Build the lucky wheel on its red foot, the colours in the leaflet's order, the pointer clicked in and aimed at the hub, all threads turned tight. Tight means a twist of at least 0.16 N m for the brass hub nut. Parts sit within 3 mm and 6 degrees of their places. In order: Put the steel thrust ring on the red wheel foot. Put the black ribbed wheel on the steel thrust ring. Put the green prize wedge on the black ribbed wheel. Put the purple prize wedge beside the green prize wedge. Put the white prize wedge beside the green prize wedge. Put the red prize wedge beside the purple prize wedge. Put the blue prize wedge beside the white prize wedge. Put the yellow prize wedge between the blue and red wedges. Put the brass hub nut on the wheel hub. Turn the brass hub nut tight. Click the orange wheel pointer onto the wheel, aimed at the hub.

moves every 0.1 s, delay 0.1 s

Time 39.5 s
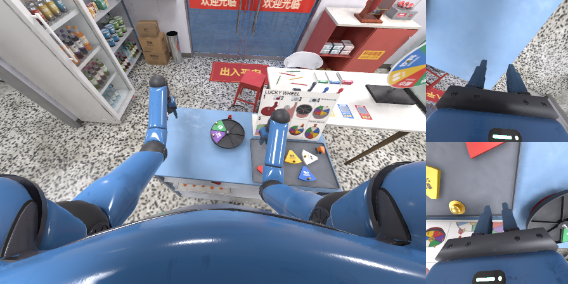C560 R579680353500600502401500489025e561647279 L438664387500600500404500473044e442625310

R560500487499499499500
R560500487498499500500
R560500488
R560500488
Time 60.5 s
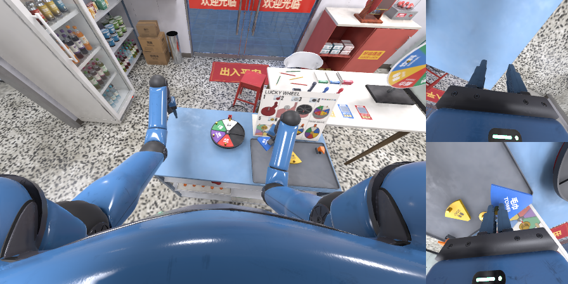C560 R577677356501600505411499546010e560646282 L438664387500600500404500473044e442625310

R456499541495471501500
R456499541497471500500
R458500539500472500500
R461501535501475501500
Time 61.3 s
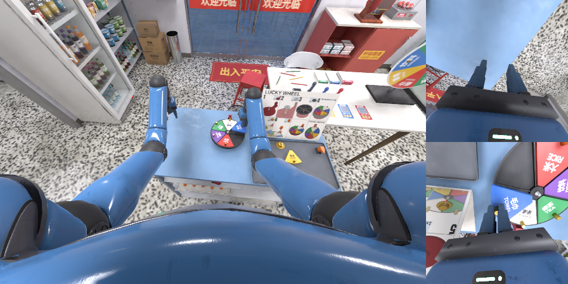C560 R546680385501600500403500477010e550633306 L438665387500600500404500473044e442625310

R499507501
R500503500
hold
hold
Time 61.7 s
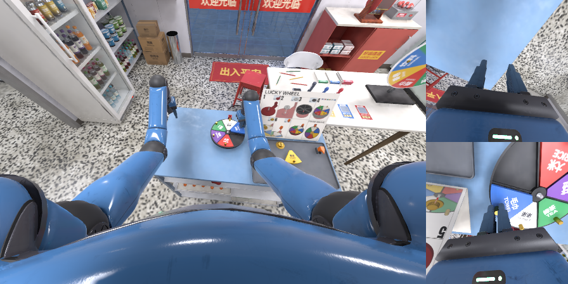C560 R545683386500600500403500476010e550633306 L438664387500600500404500473044e442625310

hold
hold
R500500499
R500503500
R499505500
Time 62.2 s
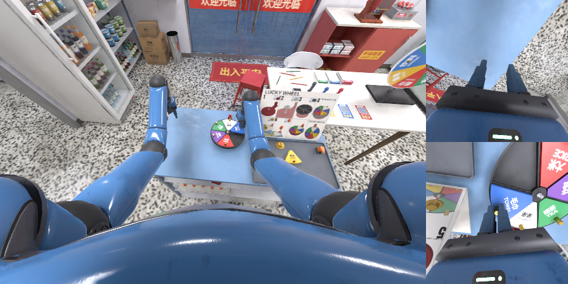C560 R545683386500600500403500476010e550633306 L438664387500600500404500473044e442625310

R499505500
R500505500
R500505500
R500504499
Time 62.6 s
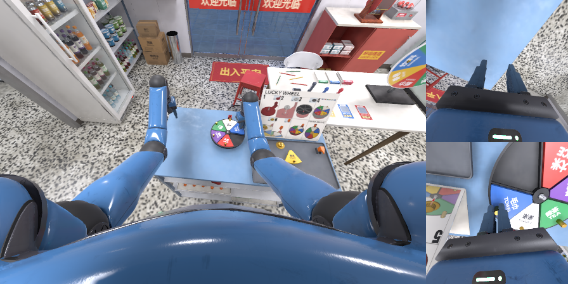C560 R545686386500600500403500476010e550633306 L438665387500600500404500473044e442625310

hold
hold
R500500500499499500515
hold
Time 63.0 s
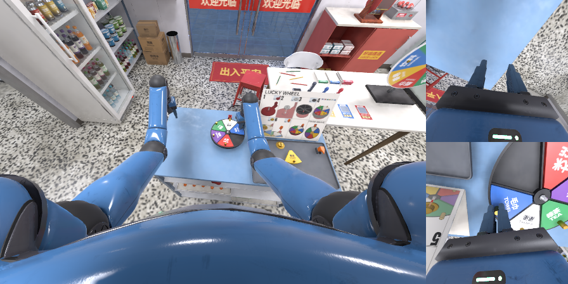C560 R545687386500600500403500475010e550632306 L438664387500600500404500473044e442625310

R500500500500500500500
hold
R500499499
R502491498500501500500
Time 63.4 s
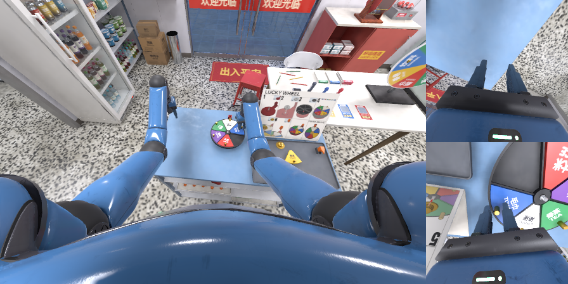C560 R545687386500600500403500476025e550633306 L438665387500600500404500473044e442625310

R505481496500503500500
R518482487500511500500
R535492475500522500500
R546498467500528500500
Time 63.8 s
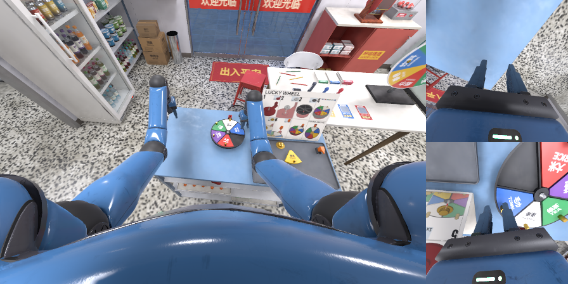C560 R553680380500600500400500493025e554636301 L438665387500600500404500473044e442625310

R550500464500531500500
R551500463499532500500
R551501463499531500500
R551501463500531500500
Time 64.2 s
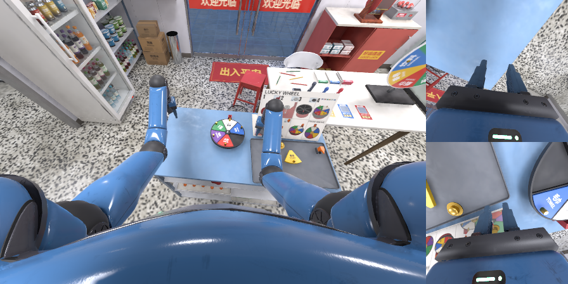C560 R575680364500600500408500539025e561643289 L438664387500600500404500473044e442625310

R550500464500532500500
R550500463500532500500
R551500463501531499500
R551500463501531499500
